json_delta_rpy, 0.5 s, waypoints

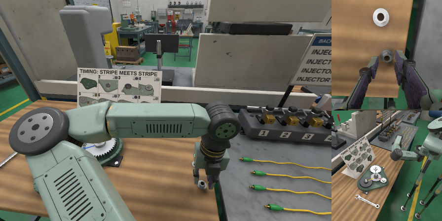R 511 -46 38, 0 0 -100, 15 -99 0, 33. Base. Camera 242 19 484, 80 18 -57, 22 -98 0

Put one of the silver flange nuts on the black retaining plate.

{"arm": {"position": {"x": -0.1, "y": -0.1, "z": -13.9}, "rotation": {"roll": 0.0, "pitch": 0.0, "yaw": -0.7}, "grip": 0.25}}
